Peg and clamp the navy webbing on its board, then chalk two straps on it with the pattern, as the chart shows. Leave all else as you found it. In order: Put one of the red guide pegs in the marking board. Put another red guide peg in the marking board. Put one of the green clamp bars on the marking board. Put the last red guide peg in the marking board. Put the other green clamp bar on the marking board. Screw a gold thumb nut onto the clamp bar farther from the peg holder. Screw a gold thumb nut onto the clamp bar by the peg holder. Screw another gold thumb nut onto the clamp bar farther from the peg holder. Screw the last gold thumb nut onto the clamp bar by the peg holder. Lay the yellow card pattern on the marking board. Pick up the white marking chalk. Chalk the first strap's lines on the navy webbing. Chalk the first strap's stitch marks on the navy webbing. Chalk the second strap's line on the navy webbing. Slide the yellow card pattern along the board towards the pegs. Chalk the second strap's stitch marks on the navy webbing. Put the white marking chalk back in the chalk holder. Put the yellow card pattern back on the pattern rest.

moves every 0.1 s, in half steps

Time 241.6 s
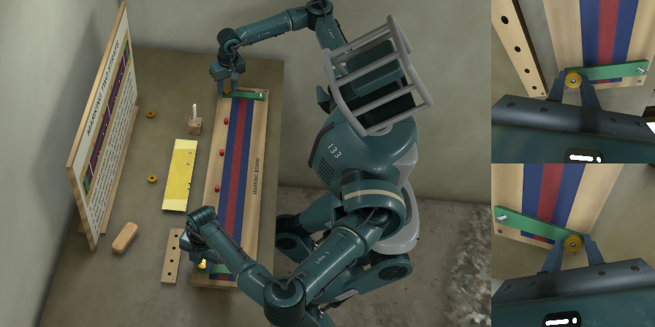C551 R503857614501600501412501452037e573791636 L490857445501600500591499458027e535787388

R500500502500386500500 L500498502500614498500
R500498500500384500500 L500498502502616500500e497498505
R500500500500384500500e500494500 L500498502500616500500e500494502
R500500500500386500500 L500498502500614500500
R500500500500386500500 L500498502502616498500
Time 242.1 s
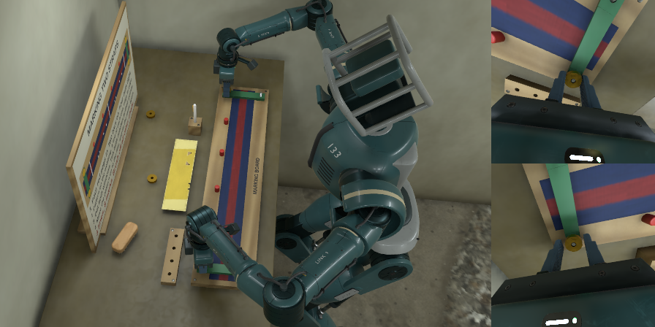C551 R503857614501600501505501400037e573790636 L490857446501600500501500400027e535787388

R500500500500386500500 L500498502500616498500
R500500500500384500500 L500498500500608500511e498498502
R500500500500384500500 L500498500502570500500
R500500500500386500500 L500498500500520500500
R500500500500384500500 L500500500500460500500
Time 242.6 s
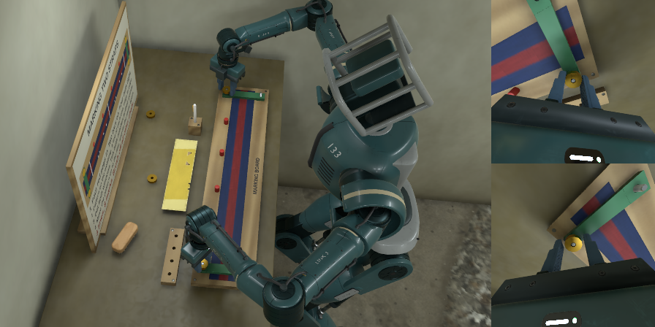C551 R503857614501600501588500452037e573791636 L490857446501600500436500423027e535788388

R500500500500384500500 L500500500500412500500
R500500500500386500500e502496498 L500502500500390500500e502496500
R500500500500386500500 L500500500500386500500
R500500500500386500500 L500498500500384500500
R500500500500386500500 L500500500500386500500
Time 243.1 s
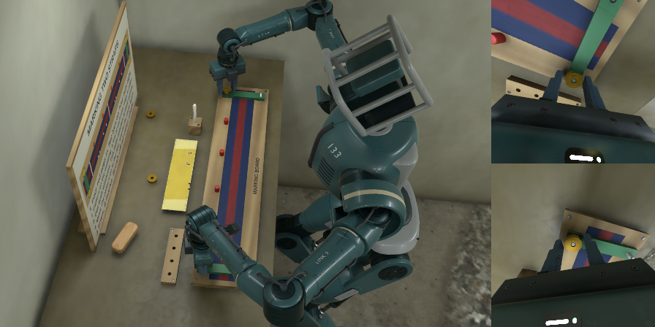C551 R503857614501600501586499550037e573790636 L490857446501600500521500402038e535788388

R500500500500384500500 L500502500500384500500e498496502
R500500500500384500500 L500500500500384500500
R500500500500384500500 L500498500500384500500
R500500500500392500479 L500500500500386500500e498498502
R500500500500430500500 L500502500500386500500
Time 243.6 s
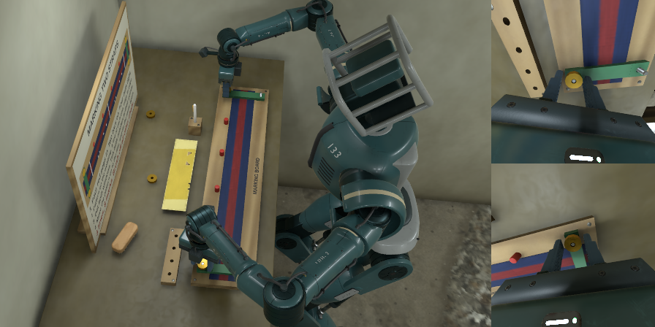C551 R503857614501600500502500600036e573791636 L490857446501600500595499468038e535787388

R500500500500478500500 L500500500500386500500
R500500502500538500500e500494498 L502500500500384500500e500498502
R500500502500586500500 L500498500500384500500
R500500502500610500500 L500498500500386500500
R500500502500618498500 L500500500500386498500e498498502
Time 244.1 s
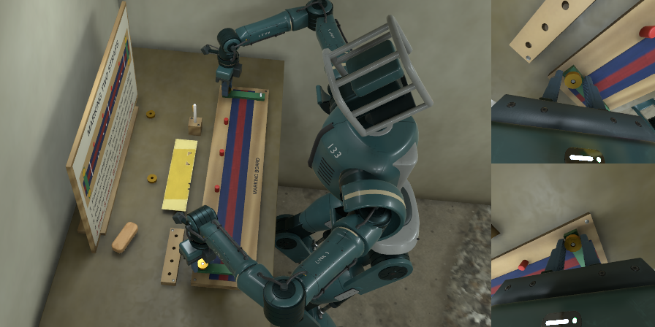C551 R503857614500600500529500596028e573790636 L490857446501600500583500556038e535787388

R500500502500618498500 L500500500500386500500
R500500502500618500500e500498498 L498500502500384500500
R500500502502618500500 L500500500500384500500
R500500502500616500500 L500502500500386500500
R500500502500616500500 L502500500500384500500e502494500
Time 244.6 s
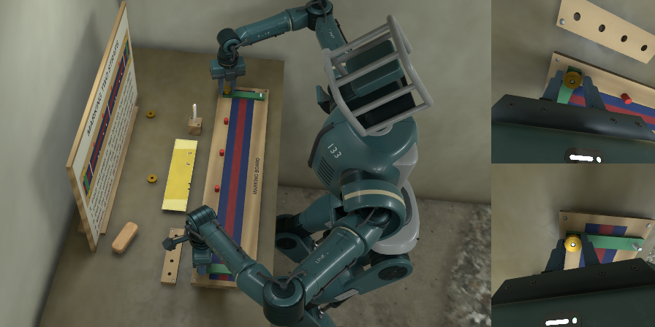C551 R503857614501600500599499514028e573791636 L490857446501600500485500599038e535787388

R500500502500616500500e498498498 L500500500500386500500
R500498502500616500500 L500498500500386500500
R500498500500616500500 L500500500500386500500
R500498502500614500500 L502502500500386500500
R500498502500614500500 L500500500500386500500
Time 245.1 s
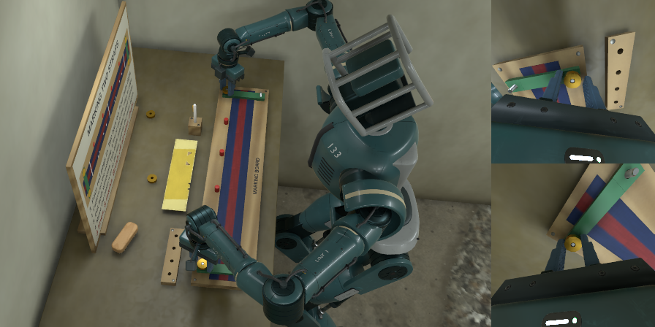C551 R503857614500600501563500423028e573791636 L490857446501600500408501539038e535786389

R500498502500616500500 L500500500500384500500
R500498502500616500500 L500500500500392500479e502494500
R500498502500618500500e498494500 L500500500500428500500e501492504
R500498502500608500500 L500498502500470500500
R500498502500568500500
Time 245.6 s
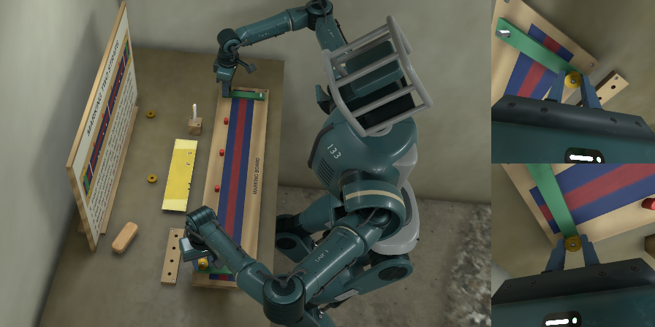C551 R503857614501600501467501405028e573790636 L490857446502600500406501467028e535785389

R500498502500528500500
hold
hold
R500498502498544500500 L498498500500546500500
R500498502498590500500 L500498500500592500500
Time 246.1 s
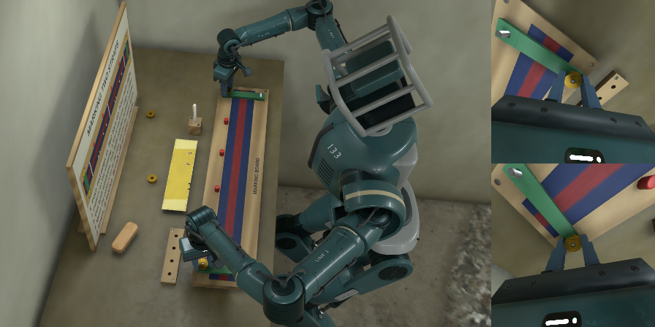C551 R503857614501600501447501415028e573790636 L490857446502600500403502477028e535786389

R500498502498614500500 L500498500500616500500
R500498502500616500500 L500498498502616500500e500500500
R500498502500616500500 L498498498502616500500
R500498502500616500500 L498498498502616500500
R500498502500616500500 L498498498500616500500e500500500
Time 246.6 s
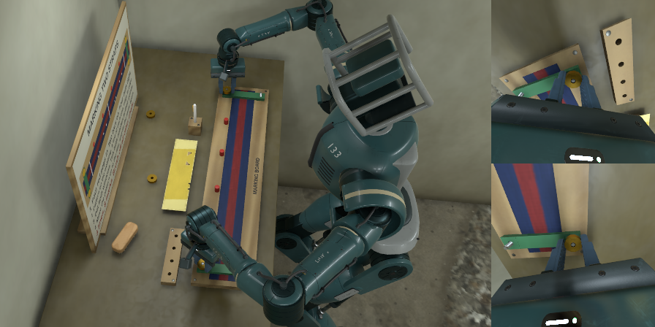C551 R503857614501600500400501501028e573790636 L491857446502600500430501571027e535787388

R500498502500616498500 L498498498500616500500
R500498502500616498500 L498498500502616500500
R500498502500608500510 L496498501502616500500e498500502
R500498502500570500509e500496500 L496498501502616500500e499496504
R500500500500520500500 L496496501502616502500
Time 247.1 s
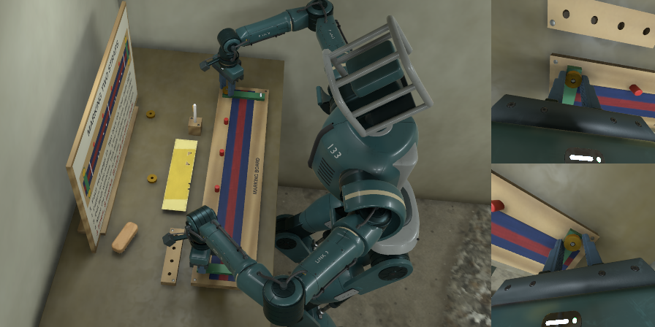C551 R503857614500600500437500577033e573791636 L491857446502600499514500599027e535787388

R498500498500458500500 L496496503502618502500
R502502500502412498500 L496496503502616500500
R500500502500390500500 L496496503502616500500e498498502
R500502500500386500500 L498496502502616500500
R500502500500386500500 L498496502502616500500
